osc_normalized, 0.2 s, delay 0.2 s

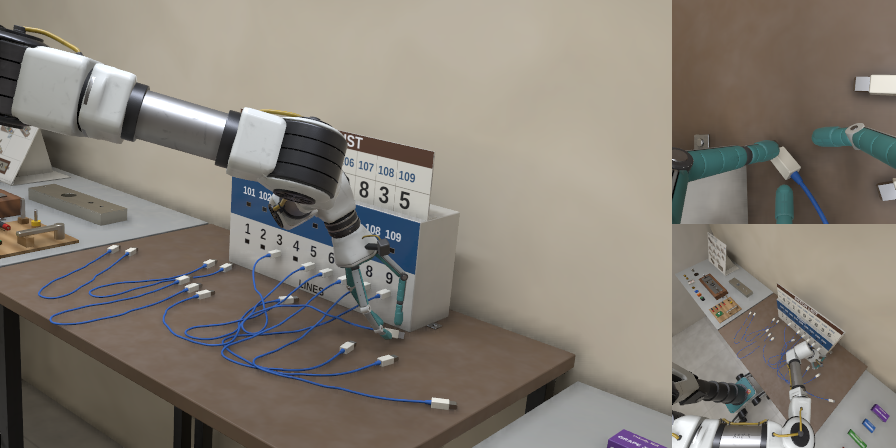R 678 -348 38, 39 -28 -88, -71 51 -48, 39, tips 0 -11 200, 29 17 200, -28 17 200. Base. Camera -512 -1253 646, 72 64 -28, 68 -73 7

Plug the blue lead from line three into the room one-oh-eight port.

[0.002, 0.002, -0.014, 0.000, 0.000, 0.000, 0.59, 0.000, 0.000, 0.000, 0.000, 0.000, 0.000, 0.000, 0.000, 0.000, 0.000, 0.000, 0.000]
